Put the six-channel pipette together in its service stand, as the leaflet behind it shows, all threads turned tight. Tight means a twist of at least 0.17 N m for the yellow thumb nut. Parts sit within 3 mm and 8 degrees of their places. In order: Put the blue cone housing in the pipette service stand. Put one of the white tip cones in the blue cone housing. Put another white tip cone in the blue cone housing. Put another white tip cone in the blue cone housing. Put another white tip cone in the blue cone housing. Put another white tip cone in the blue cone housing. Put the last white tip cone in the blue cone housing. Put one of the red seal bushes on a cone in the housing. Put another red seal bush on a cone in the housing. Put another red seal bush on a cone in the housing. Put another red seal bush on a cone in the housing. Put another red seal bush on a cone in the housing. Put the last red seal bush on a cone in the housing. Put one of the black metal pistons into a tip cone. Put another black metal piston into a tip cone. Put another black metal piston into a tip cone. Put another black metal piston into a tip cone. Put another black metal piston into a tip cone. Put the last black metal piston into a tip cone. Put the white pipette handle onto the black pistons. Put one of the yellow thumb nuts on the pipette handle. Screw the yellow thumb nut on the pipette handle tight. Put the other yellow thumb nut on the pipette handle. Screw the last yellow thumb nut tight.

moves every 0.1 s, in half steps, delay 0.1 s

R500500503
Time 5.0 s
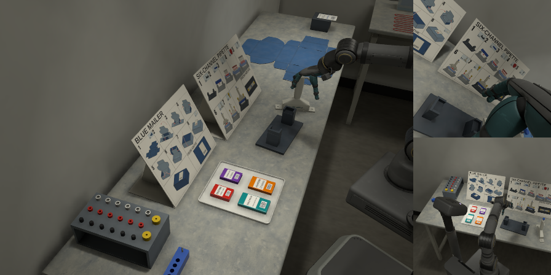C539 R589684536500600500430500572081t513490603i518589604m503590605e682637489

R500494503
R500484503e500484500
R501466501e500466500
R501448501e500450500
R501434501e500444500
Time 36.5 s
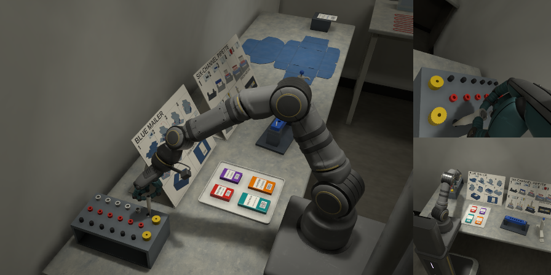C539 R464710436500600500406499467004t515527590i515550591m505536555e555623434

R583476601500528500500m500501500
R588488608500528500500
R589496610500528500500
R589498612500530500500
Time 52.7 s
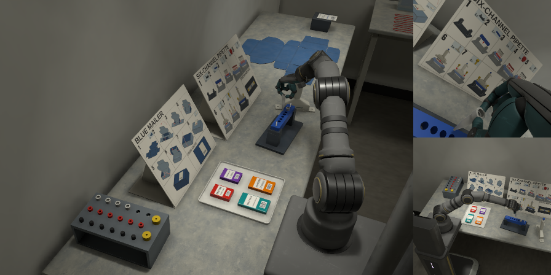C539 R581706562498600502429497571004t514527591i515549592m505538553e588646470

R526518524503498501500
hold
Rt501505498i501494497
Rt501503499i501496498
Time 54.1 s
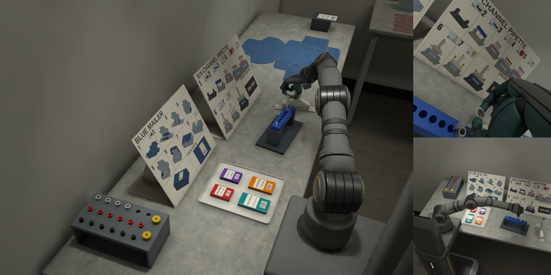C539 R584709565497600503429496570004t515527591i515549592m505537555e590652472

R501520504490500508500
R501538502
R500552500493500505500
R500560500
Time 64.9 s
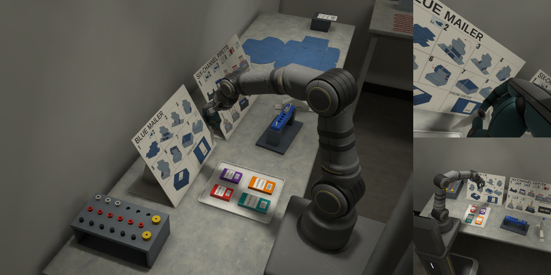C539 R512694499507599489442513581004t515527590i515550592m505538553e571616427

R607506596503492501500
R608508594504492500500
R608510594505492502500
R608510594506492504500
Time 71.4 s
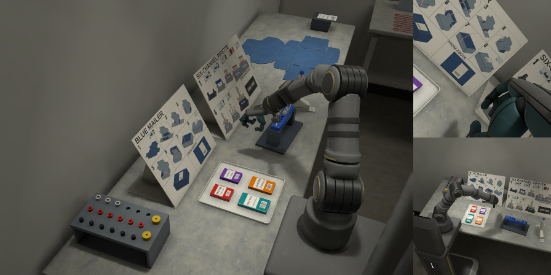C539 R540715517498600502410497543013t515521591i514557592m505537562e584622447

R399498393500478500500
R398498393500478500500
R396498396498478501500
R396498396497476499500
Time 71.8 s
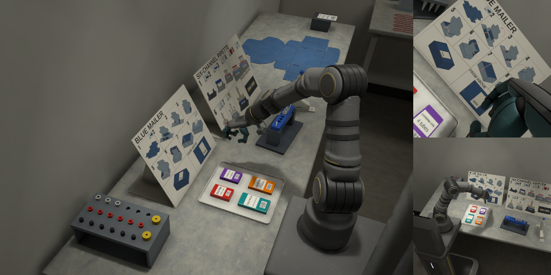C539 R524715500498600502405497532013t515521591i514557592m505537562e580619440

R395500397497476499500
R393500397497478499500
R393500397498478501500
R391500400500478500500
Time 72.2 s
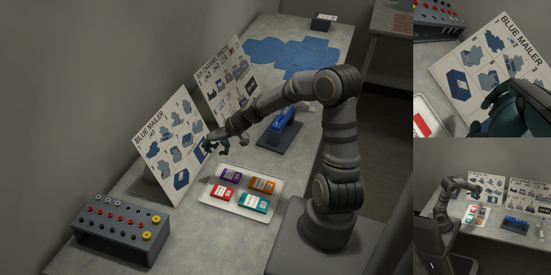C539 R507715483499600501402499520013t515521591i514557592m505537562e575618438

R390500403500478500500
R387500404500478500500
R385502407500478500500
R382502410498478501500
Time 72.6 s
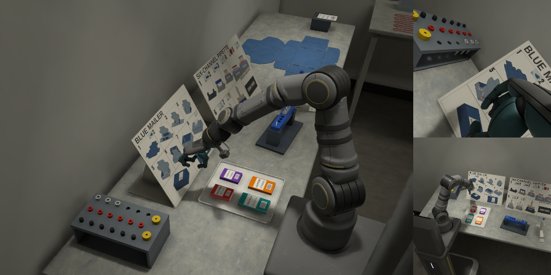C539 R489715466499600501400499507013t515521591i514557592m505537562e567620437

R377504418500478500500
R371506429500478500500
R366510440500478500500
R363514449500478500500
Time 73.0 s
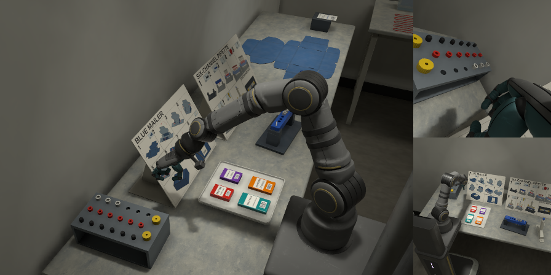C539 R469716453499600500400499495013t515521591i514557592m505537562e554625436

R364518457500480500500
R368524462500482500500
R383530467500482500500
R406536472500486500500
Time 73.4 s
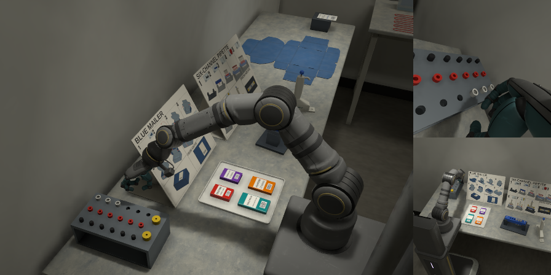C539 R447719446500600500401500483013t515521591i514557592m505537562e538638435

R435534480500490500500
R463522488501494502500
hold
hold
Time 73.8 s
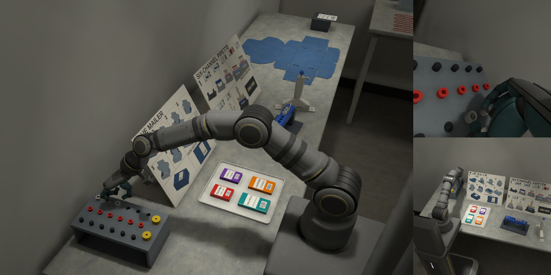C539 R437724442501600500402501478013t515521591i514557592m505537562e531647434

hold
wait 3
R503498503
hold
hold
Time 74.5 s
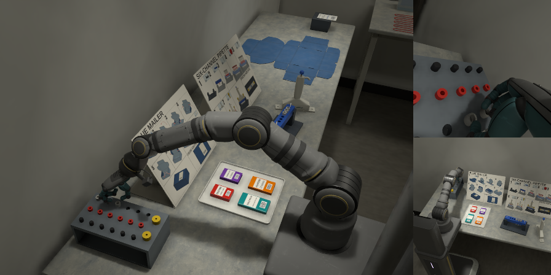C539 R437724442500600500403500477013t515521591i514557592m505537562e532646434

hold
hold
R503504501
R502510499
R502518499
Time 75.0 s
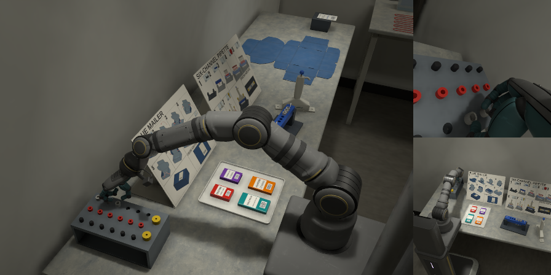C539 R437725442500600500403500477013t515521591i514557592m505537562e532646434

R502524499
R502522499
R502518499t500503500i500497500
R501510502t500505500i500494500
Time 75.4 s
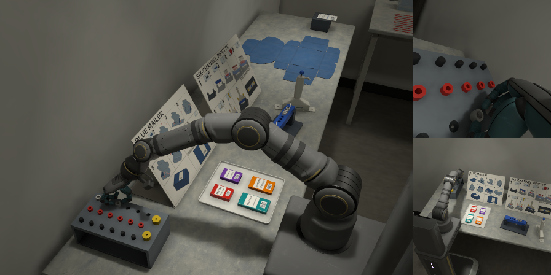C539 R437728442500600500403500478012t515522591i514556592m505537562e531648435

hold
Ri501494499
Rt500502499i501494499
Rt500498499i500499499
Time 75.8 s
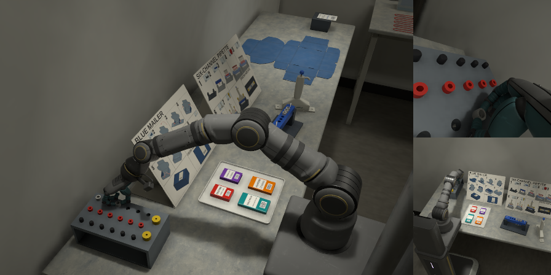C539 R437729442500600500403500477005t515526591i515550592m505537562e531648435

Rt500501498i500498498
Rt501504497i501496497m500500497
Rt501506497i501494497
hold
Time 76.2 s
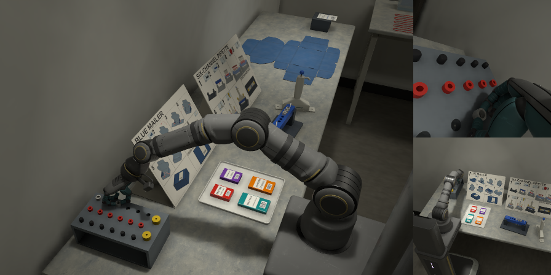C539 R437729442500600500403500477005t515526589i515550591m505537560e531648435

Rt500505499i501493498m500500497
R502484499
R502456499m500500497
R502424499
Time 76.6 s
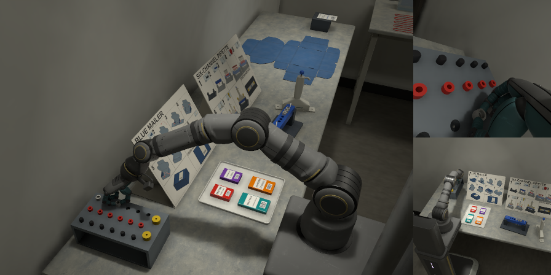C539 R437727442500600500403500478004t515526590i515549592m505537557e531647435

R503402501t501506498m500500498
R515398505500502500500
R538410511500506500500m500500498
R571432518498510501500
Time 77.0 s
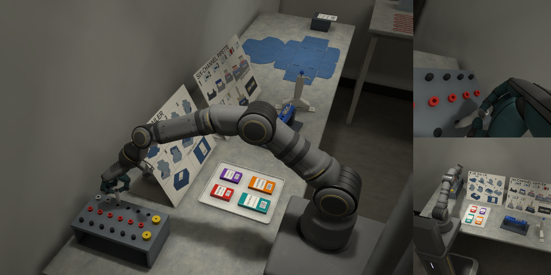C539 R439712443500600500402500479004t515526590i515549592m505537555e536639432

R602454526498512501500
R623472532500514500500
R636484536500514500500
R638492542499516498500i501494496m500501499
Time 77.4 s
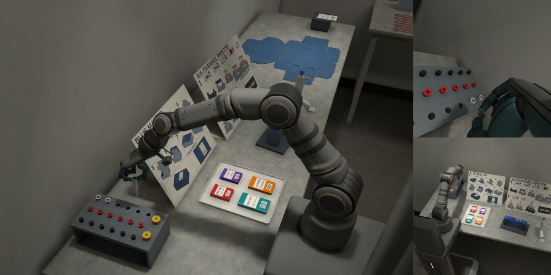C539 R457706448499600500401499486004t515526590i515549592m505537554e550626432

R637498551499516498500
R630500562499516498500
R626500574500516500500
R619500583500516500500
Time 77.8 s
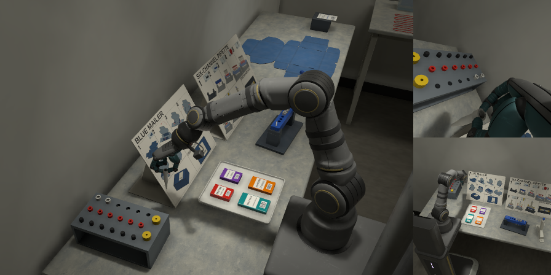C539 R478705457498600500400499495005t515526590i515549591m505538553e565618431

R615500589500516500500
R612500592500516500500
R611500595500516500500
R610500597500518500500
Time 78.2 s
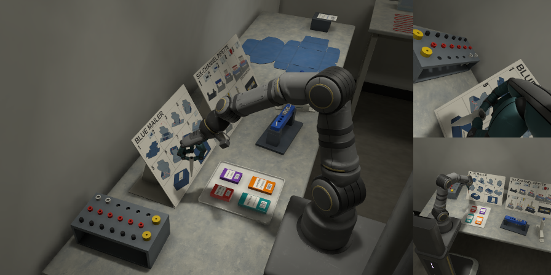C539 R496705472498600500400498504005t515526590i515549591m505538553e572616430

R606498599500518500500
R604500600500518500500
R604500600500516500500
R605500601500516500500
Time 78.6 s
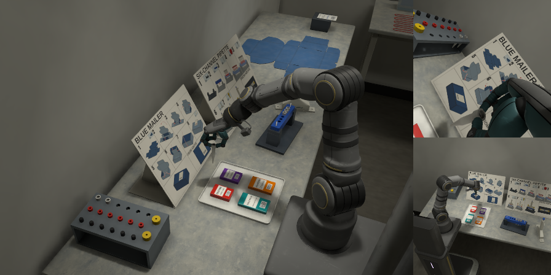C539 R513705488497600500401497514005t515526590i515549591m505538553e576616432

R603498602500516500500
R601498603500516500500
R599500604500516500500
R600500605500516500500
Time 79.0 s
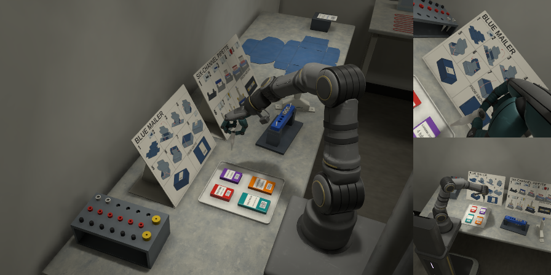C539 R530705505497600500403497523005t515526590i515549591m505538553e579618438

R600500605500518500500
R600498605500518500500
R598500606502518499500
R598500606502516499500
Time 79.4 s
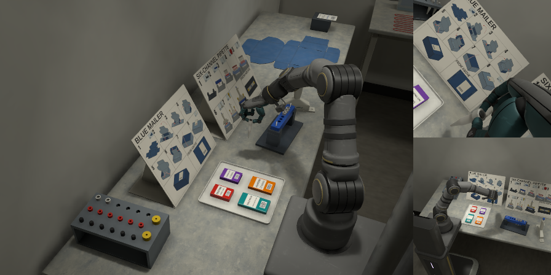C539 R546705522497600500405497532005t515526590i515549591m505538553e582623447

R598500606502516499500
R598500606500518500500
R599500604500518500500
R598502602502516499500
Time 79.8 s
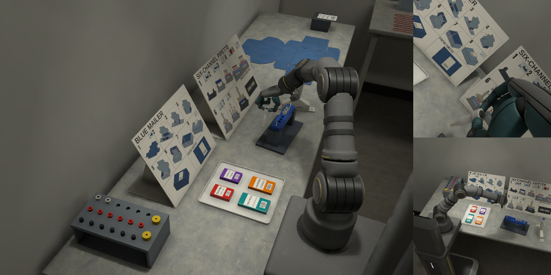C539 R562705539497600501409497541005t515526590i515549591m505538553e585631458

R594504597502516499500
R584510586503514501500
R569520570503514501500
R549522550
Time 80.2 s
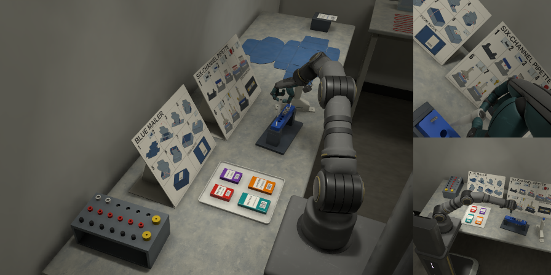C539 R574706553497600501412497547005t515526590i515549591m505538553e589641466

R528516528502506499500
R511506513
hold
hold
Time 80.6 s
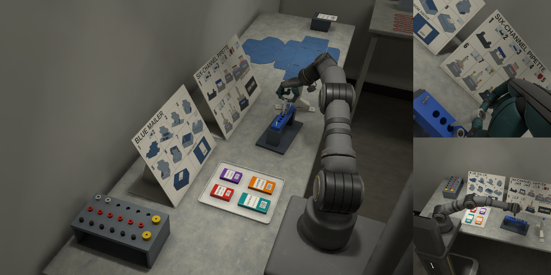C539 R580708558497600502413496550005t515526590i515549591m505538553e592649470

hold
R497510499505500496500
R496522500509500490500
R495540498509500490500
R497552499
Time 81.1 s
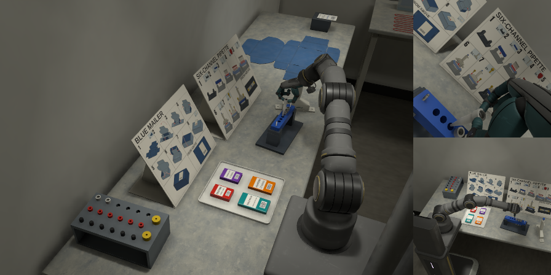C539 R579710558499600505413497550005t515526590i515549591m505538553e591647470

R499560498
R499560498
R497556499
R498548501
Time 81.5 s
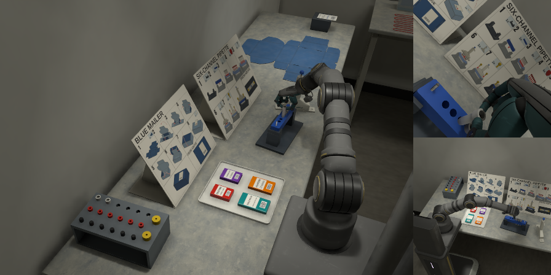C539 R579720558501600507413498550005t515526590i515549591m505538553e592650471

R500538500
R500526500t501505498i501495498
Rt500502499i500498499
Rt500499500i500501500
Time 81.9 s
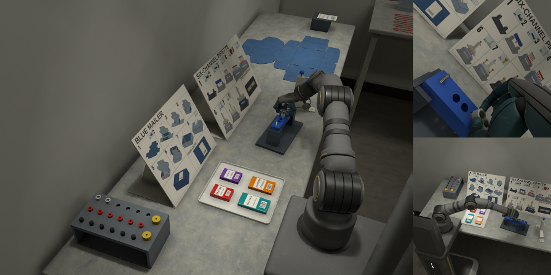C539 R579726558501600506413498550005t515526590i515549592m505538553e592652472

Rt500498500
Rt500498500i500502500
Rt500497500i500502500
Rt499496500i499506500m500500501
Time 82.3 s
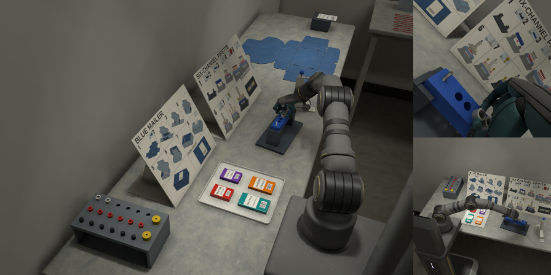C539 R579726558501600506413498550008t515524590i515551592m505538553e592652472

Rt499498500m500499505
Rm500498506
Rt500501500m500499506
Rm500500505
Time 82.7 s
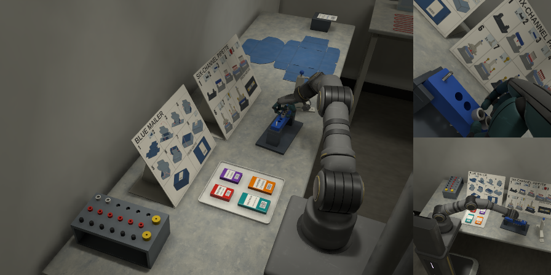C539 R579726558501600506413498550013t514521590i514556592m505536558e592652472

R497500499
hold
R497500497m500500501
R497500499
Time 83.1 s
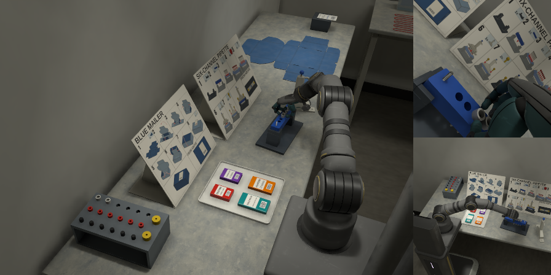C539 R579727558501600506413498550012t514522590i514556592m505537562e592652472

hold
hold
R497482499
R494464496500498500500
R478450483500494500500
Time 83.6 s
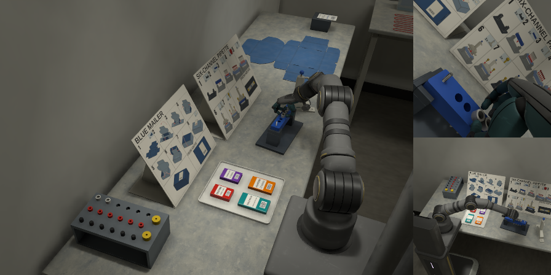C539 R579724558501600507413498550012t514522590i514556592m505536562e592651471

R458446462500492500500e475442473
R432450440498488501500
R413458422498486501500
R402470411498484501500
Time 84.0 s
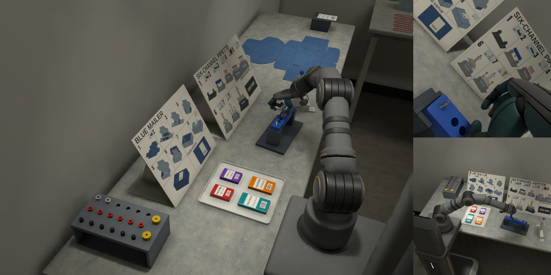C539 R570717550501600506411498545012t514522590i514556592m505536562e588640466

R397478404497484499500
R394484401497484499500
R394486401497484499500
R396488400498484501500
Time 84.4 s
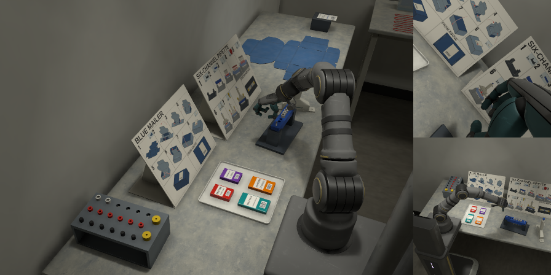C539 R554713534501600506407498537012t514522590i514556592m505536562e582629456

R397490402498484501500
R396490400498484501500
R396490400497484499500
R396492400497484499500
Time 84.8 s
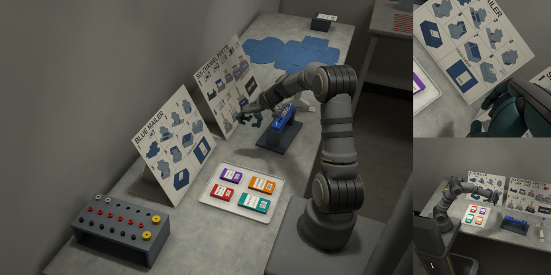C539 R537712518500600505404498529012t514522590i514556592m505536562e579623447

R397492402497484499500
R397492402496484501500
R397494402496482501500
R395494403498482501500
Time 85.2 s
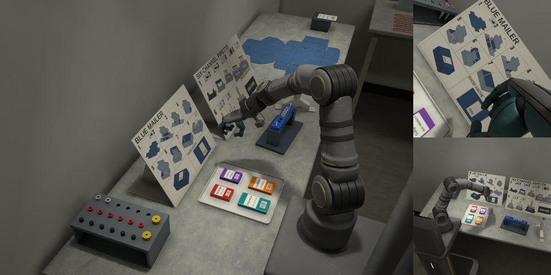C539 R520711501500600504402499520012t514522590i514556592m505536562e575619440

R395494403498484501500
R393494404498484501500
R393496404498484501500
R392496406497484499500
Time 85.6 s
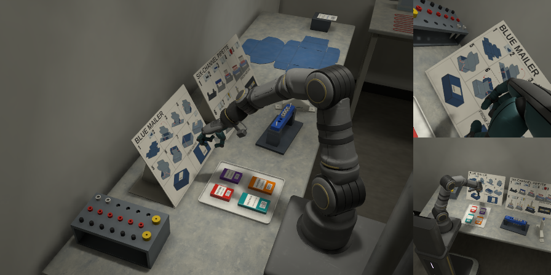C539 R503710486499600503401499511012t514522590i514557592m505536562e571618436

R392496406497484499500
R391498409498484501500
R391498409498484501500
R389498410498484501500
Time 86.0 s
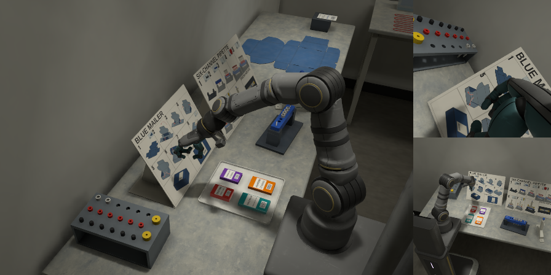C539 R486709470500600502400500502012t514522590i514557592m505536562e565619434

R389498410498484501500
R388500412498484501500
R386502415498484501500
R382506421500484500500
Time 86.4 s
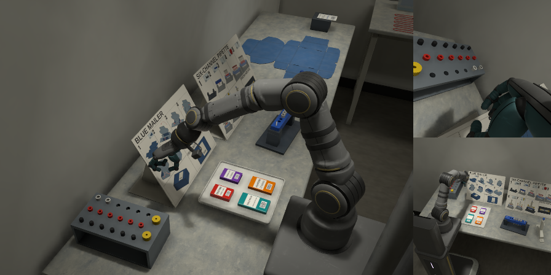C539 R468709456500600501400500493012t514522590i514557592m505536562e555623433

R378510431500484500500
R372520450500484500500
R371532470498486501500
R375544487498488501500
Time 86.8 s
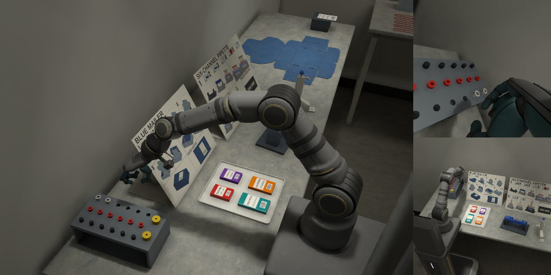C539 R447712446501600500401501484012t514522590i514557592m505536562e541634432

R385554496499490503500
R410560500501490502500
R434560501
R462544502501496502500
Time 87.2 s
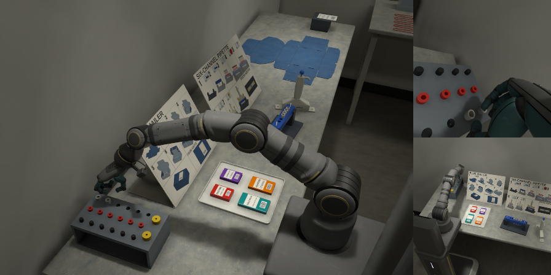C539 R431721445501600500402501478012t514522590i514557592m505536562e528652433

hold
R494508502
hold
hold
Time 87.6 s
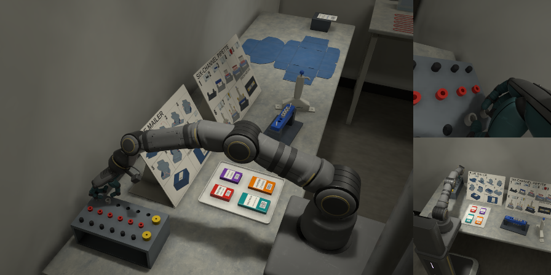C539 R429724445500600500403500477012t514522590i514557592m505536562e526657433

hold
hold
hold
R503498503
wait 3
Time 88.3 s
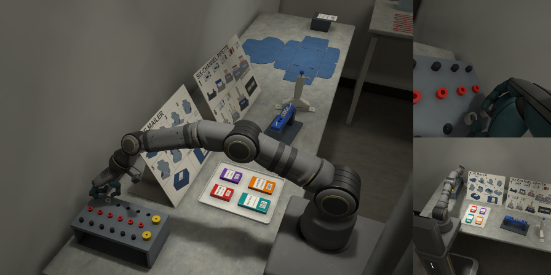C539 R429724445500600500403500478012t514522590i514557592m505536562e526657433

hold
R500504500
R502508499
R502518499
R502524499
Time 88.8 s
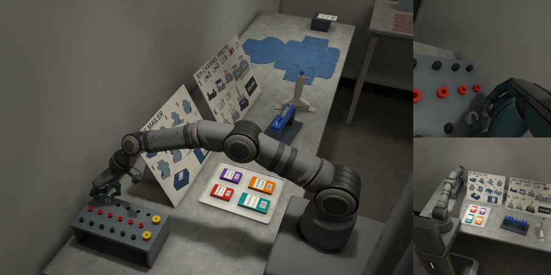C539 R429726445500600500403500478012t514522590i514557592m505536562e526657433

R502524499
R501518502t500503500i500497500
Rt500505500i501495500
R501504502i501495500
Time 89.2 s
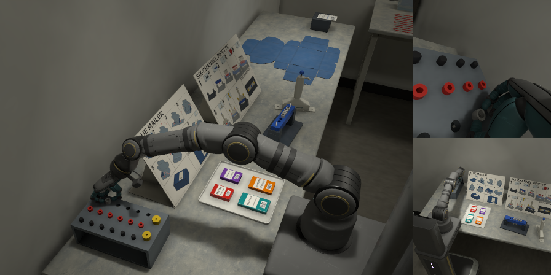C539 R429729445500600500403500477009t514524590i515554592m505536562e526659433

Ri501495500
Ri500495500
Rt500498500i500499499
Rt500501499i500497498m500500499
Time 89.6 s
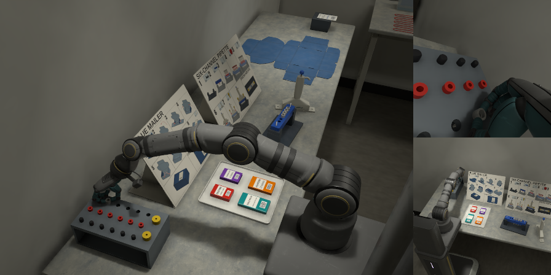C539 R429729445500600500403500478005t514526591i515550592m505536562e526659433

Rt501505497i501495496m500500497
Ri501495497
Rt501507498i501494498m500500497
Rm500500497
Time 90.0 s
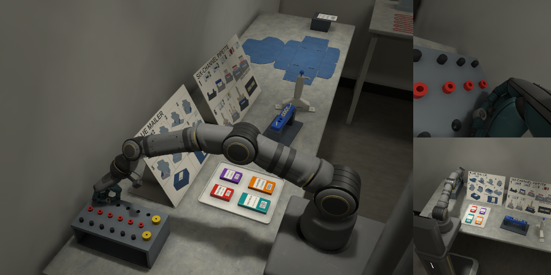C539 R429729445500600500403500478004t515527590i515550591m505537559e526659433

R501482502
R501456502i501493497m500500497
R500424500
R500400500
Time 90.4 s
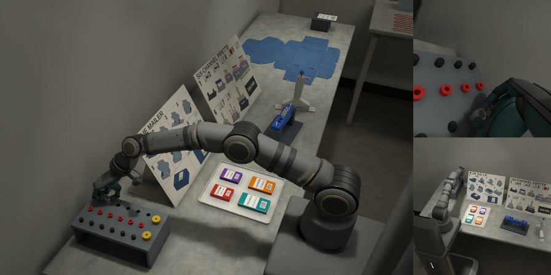C539 R429724445500600500403500478004t515527590i515549592m505537556e527656433

R512392504500502500500m500500498
R532394511500504500500
R561406520499508498500
R591420532500512496500m500501499
